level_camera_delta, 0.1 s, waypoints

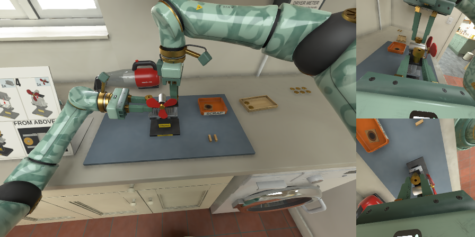R -12 266 363, 0 100 0, -11 0 -99, 24. L -100 300 357, 99 14 8, 8 -1 -100, 32. Base. Head -5 46. Camera 1353, 0 72 70, 100 0 0

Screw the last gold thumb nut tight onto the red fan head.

R500500501500500500510 L500499500500499500468 B500500500 E502499
